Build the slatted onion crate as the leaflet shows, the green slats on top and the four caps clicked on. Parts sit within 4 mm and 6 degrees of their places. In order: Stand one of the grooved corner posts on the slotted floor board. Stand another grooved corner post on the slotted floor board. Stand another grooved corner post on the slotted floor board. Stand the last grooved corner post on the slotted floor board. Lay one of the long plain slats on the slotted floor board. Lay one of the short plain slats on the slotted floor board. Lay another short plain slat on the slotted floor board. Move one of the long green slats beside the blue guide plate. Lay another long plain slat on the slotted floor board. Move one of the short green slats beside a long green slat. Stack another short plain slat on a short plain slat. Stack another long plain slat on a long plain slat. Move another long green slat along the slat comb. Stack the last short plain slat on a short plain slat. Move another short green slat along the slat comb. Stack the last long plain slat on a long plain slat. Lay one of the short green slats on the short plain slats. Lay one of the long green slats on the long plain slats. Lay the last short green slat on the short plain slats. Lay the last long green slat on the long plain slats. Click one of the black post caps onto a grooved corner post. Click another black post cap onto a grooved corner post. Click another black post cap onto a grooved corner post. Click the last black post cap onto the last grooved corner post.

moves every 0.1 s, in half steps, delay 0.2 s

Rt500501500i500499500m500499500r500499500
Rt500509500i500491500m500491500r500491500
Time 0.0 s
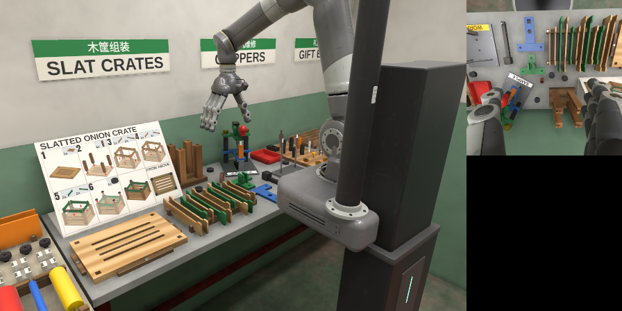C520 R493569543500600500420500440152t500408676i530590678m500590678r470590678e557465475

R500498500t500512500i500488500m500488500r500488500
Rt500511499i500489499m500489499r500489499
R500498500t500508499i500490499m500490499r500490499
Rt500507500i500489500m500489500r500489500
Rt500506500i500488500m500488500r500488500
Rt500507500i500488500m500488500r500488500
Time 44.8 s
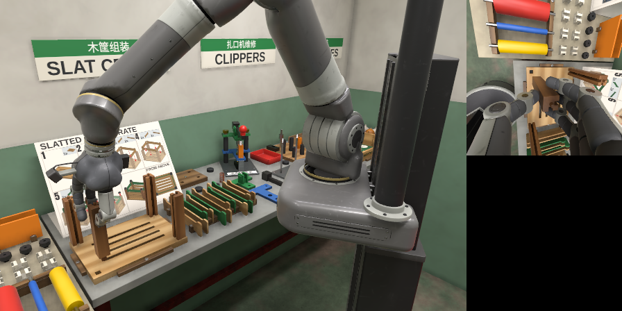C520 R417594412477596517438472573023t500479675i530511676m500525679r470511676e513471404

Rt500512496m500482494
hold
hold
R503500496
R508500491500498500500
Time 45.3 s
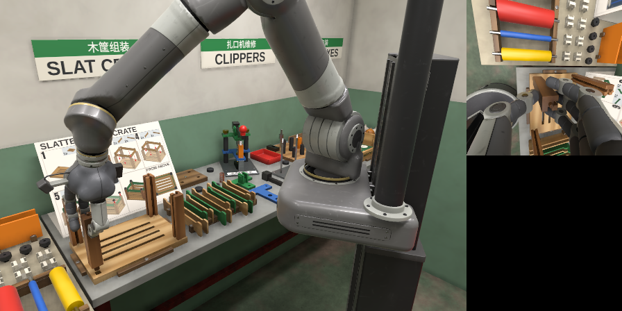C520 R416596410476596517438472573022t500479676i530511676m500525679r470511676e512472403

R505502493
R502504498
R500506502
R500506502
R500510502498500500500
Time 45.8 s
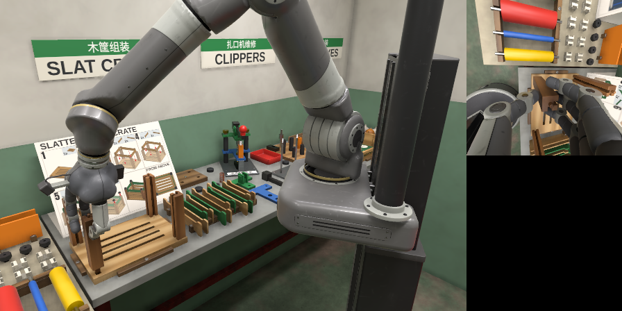C520 R417597409476596516437472573022t500479676i530511676m500525679r470511676e512472402

R497514504496500497500
R495518505497500495500
R495518507495500495500
R497512504
hold
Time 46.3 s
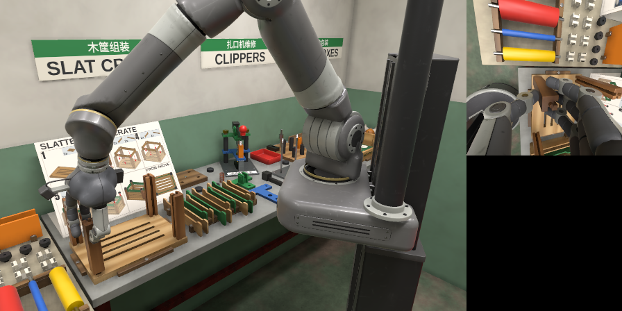C520 R416601410479597514437475573022t500479676i530511676m500525679r470511676e509474404

hold
hold
R500498502t500509498m500486496
Rt500503499m500495499
R500496500t500499500i500501500m500501500r500501500
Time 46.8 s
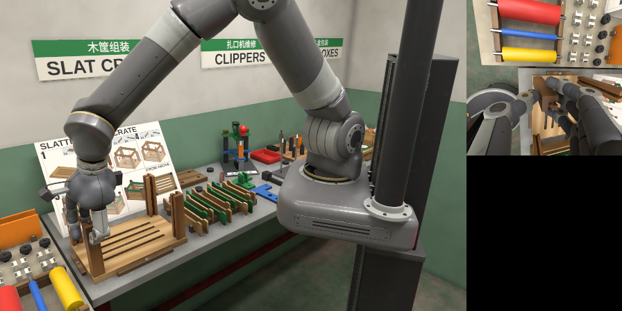C520 R416602410479597513436477574023t500479676i530511676m500525679r470511676e508474404

Rt500498500i500502500m500502500r500502500
Rt500497499i500504500m500503499r500504500
Rt500496499i500505500m500504499r500505500
Rt500491499i500513501m500507499r500513501
Rt500493500i500513502m500504500r500513502
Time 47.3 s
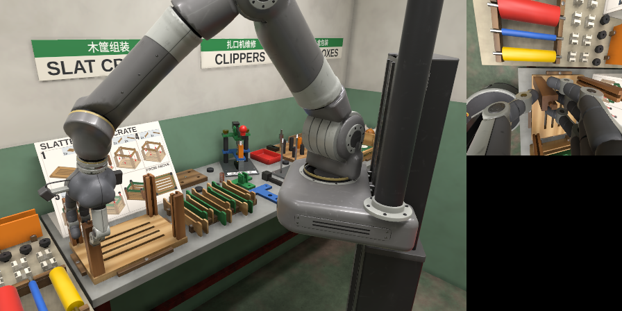C520 R416602410479597513437476574029t500476676i530514676m500529679r470514676e508474404

R500498500i500511502m500499500r500511502
R500486500
R502470502t500502500i500499500m500496499r500499500
R506448511500510500500t500511500i500489500m500489499r500489500
R512428522500522500500t500512500m500487499
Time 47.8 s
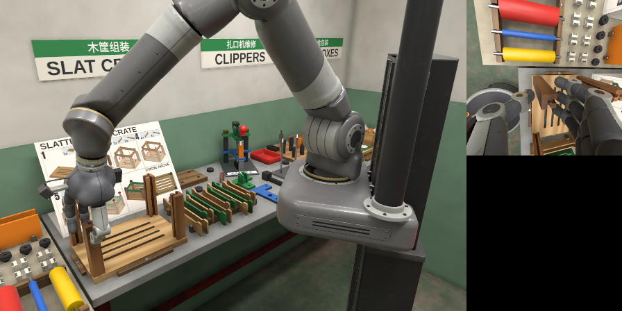C520 R416598410479597513437476574037t500470676i530527678m500530679r470527678e510473405

R524424540500534498500t500501500i500501500m500499500r500501500
R531434556503546496500t500505498i500498499m500497499r500498499
R529458556503542496500t500503500i500498500m500496500r500498500
R523482542500528498500t500506499i500496500m500496500r500496500
R523500542500526498500t500509497i500495499m500495499r500495499e507500497
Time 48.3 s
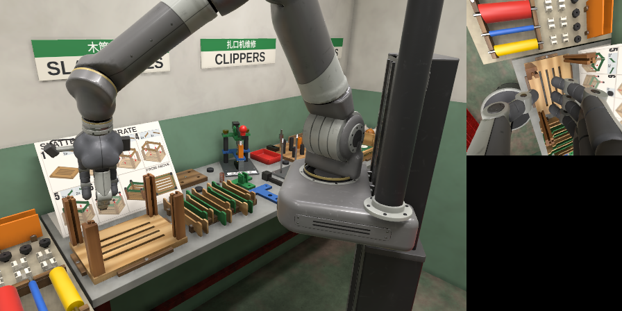C520 R422581422485597519463477590018t500479675i530520678m500521678r470520678e519466408

R526508551502530498500t500500501i500499500m500499500r500499500
R534524564500540498500t500501500i500499500m500499500r500499500
R543544580501550496500t500497502i500500501m500500501r500500501
R548556589501556496500t500502500i500499500m500499500r500499500
R548560589500558498500t500499501i500500501m500499500r500500501
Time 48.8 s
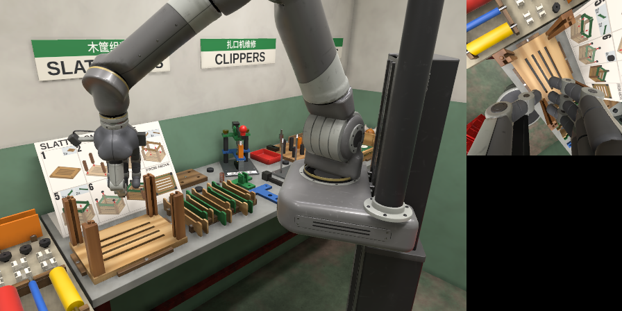C520 R431586438495597523496477597011t500483675i530517678m500517678r470517678e518467408

R548562589498558498500
R548562591498558498500
R548560591498558498500
R550560589498558498500t500499500i500500499
R543560580500550498500r500500499
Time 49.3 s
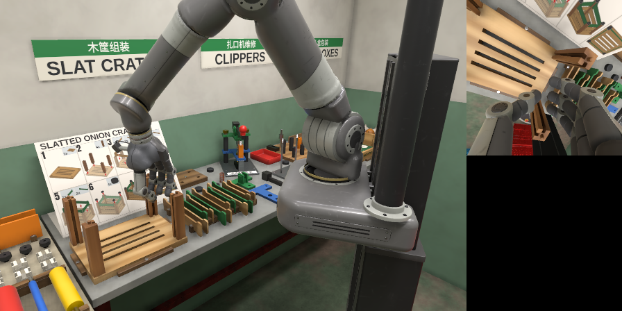C520 R445604463510597520549478584011t500482676i530517679m500517678r470517679e505474410

R536560567500542498500
R522552540500526500500
R509540518500510502500
R504522503
R500508498500500500500
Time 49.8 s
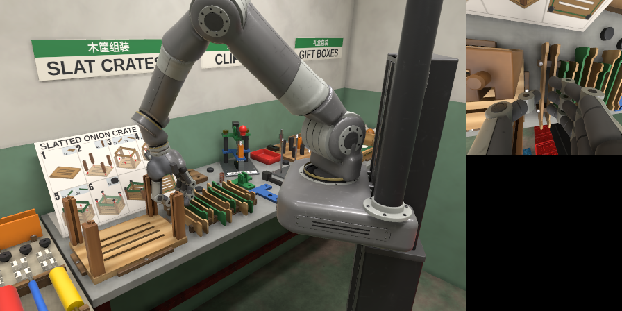C520 R453619478517597515573478564012t500481676i530517678m500517678r470517678e492483416

hold
hold
R500512500
R500526500
R500530502
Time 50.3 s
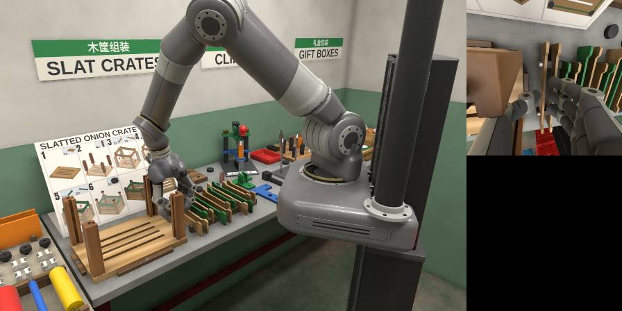C520 R453621478517597515573478564012t500481676i530517678m500517678r470517678e491485416

R500524502
R500514500
Ri500500501
Rm500501501r500501501
Rt500504500i500502501m500502501r500502501
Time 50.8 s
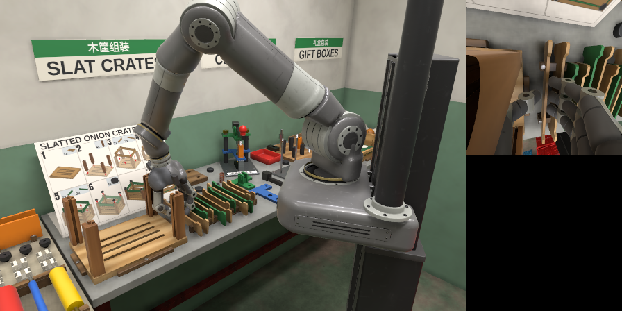C520 R453626478517597515573477564011t500481676i530516678m500516678r470516677e488488417

Rt500505500
hold
Rt500505500m500501500
Rt500505500
Rt500505500
Rt500501499i500499500m500499500r500500501
Rt500505497i500497499m500497499r500497499
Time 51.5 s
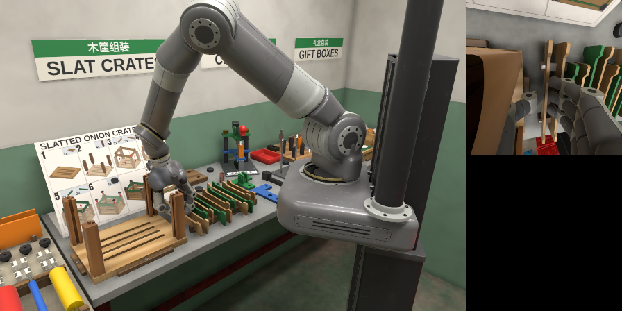C520 R453626478517597515573477564005t500488676i530516678m500516678r470516678e488488417

Rt500509495i500494498m500494498r500494498
Rt500512494i500493498m500494498r500494498
Rm500494498r500494498
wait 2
R502496500
R502490502500498502500
R504486503497498506500
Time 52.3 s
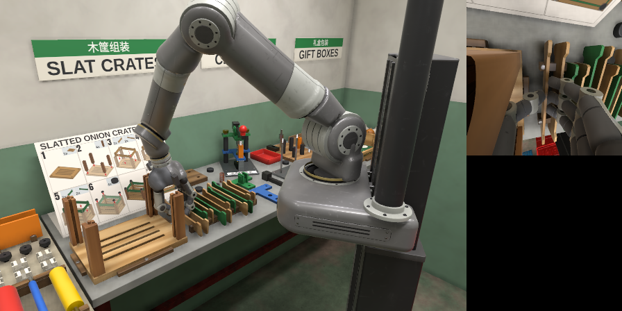C520 R453626478517597515573477564001t500490675i530514677m500515677r470515677e488487417

R504484503495500507500
R502484502493500505500
R498486500495500505500
R495496495
R491508490498500500500
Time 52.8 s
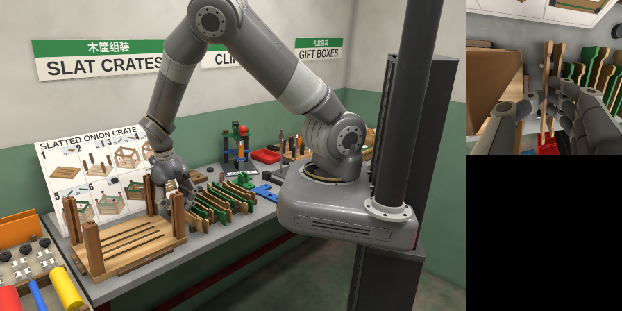C520 R453622478512599511574484565001t500490675i530515678m500515677r470514677e492482420

R491518492
R496522497
R500518500500500500500t500509496i500492497m500493498
R500502500
R500470500
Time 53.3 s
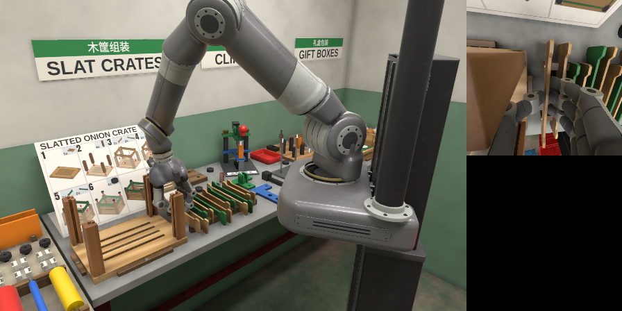C520 R452625477512599510574484565001t500491674i530515678m500515677r470515677e490484420

R500444500
R494418497
R488402496
R485390493
R483386493
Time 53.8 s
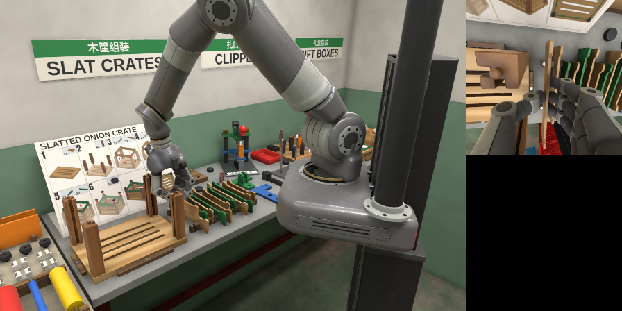C520 R451607477511599510574485565001t500491674i530515678m500515677r470515677e500476419

R477396490500492498500
R472414487500482498500t500508497r500493497
R462444484500466498500
R455474480500452498500
R447492479500440500500
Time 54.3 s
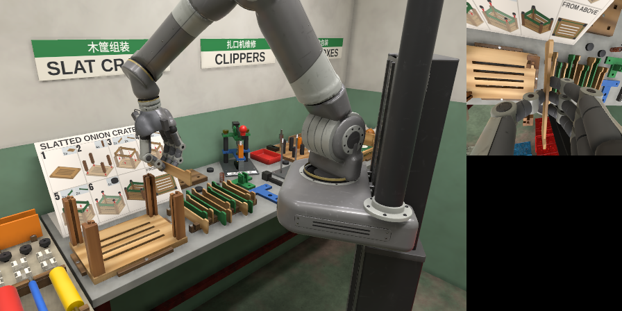C520 R444582473510599512564485576001t500491674i530515678m500515677r470515677e511468419

R441498476500432500500
R441500474500430500500
R441502474500432500500
R441500476500432500500
R441498476500430502500
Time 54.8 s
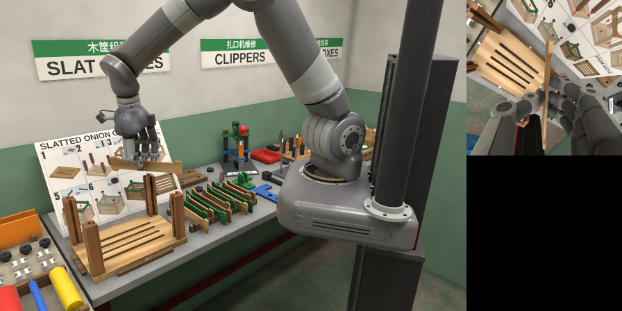C520 R428581467502599516507484598001t500491674i530515678m500515677r470515677e508469421

R441500476498430502500
R445502477498432502500
R453506480500442502500
R462510486500454502500
R475516490500472502500
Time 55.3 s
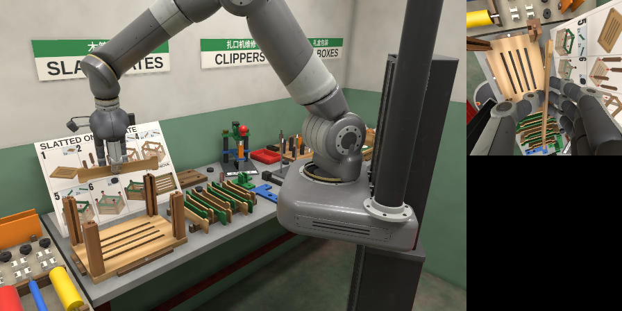C520 R412582460492599513446484583001t500491674i530515678m500515677r470515677e504471426

R488522496500486500500
R498516500
hold
hold
hold
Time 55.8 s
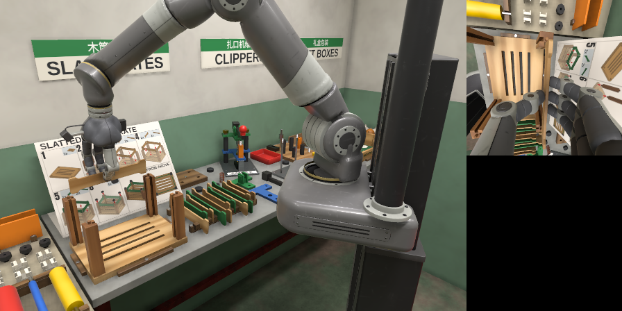C520 R408586459490599512435484574001t500491674i530515678m500515677r470515677e501473427

R498504500496502497500
R498508502492502497500
R497514504492502497500
R499520504495502495500
R500522500
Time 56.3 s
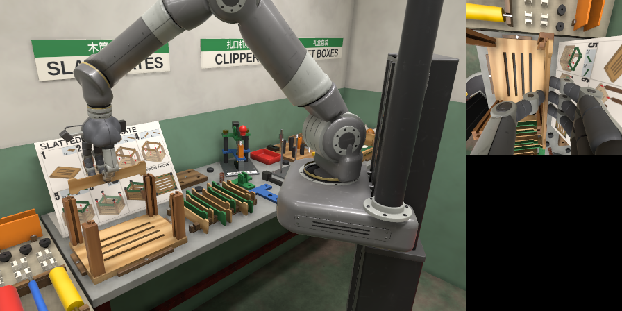C520 R408587459492599508435489575001t500491674i530515678m500515677r470515677e499475429

R498518500
R500510500
Rt500507497m500493497r500493497
hold
hold
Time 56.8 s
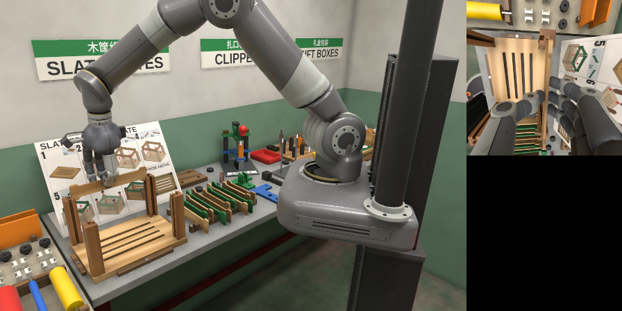C520 R408591459494600507436490576001t500490674i530515678m500515677r470515677e496477429

R500514500
R500532500
R500556500
R500572500
R500584500
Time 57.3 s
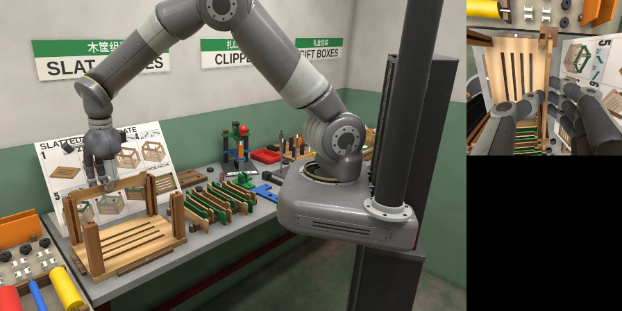C520 R408598459494600507436490576001t500490674i530514678m500515677r470515677e494479429

R500584500
R502576500
R500564500
R500546500
R500528500
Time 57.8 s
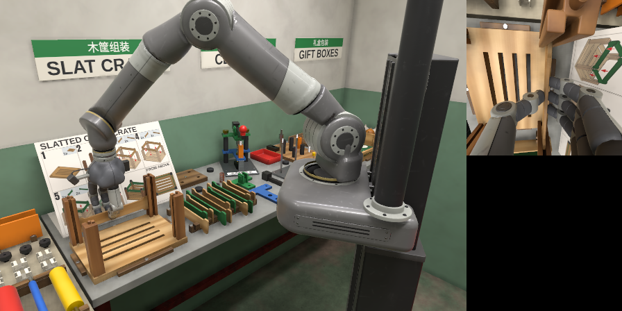C520 R408620459494600507436491576001t500490674i530514678m500515677r470515677e485488430

R502510500
R502502500
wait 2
R500500500t500504499i500496499m500496499r500497499
R500498500t500501500i500499500m500499500r500499500
Rt500498500i500502500m500502500r500502500
R500498500t500497500i500503500m500503500r500503500
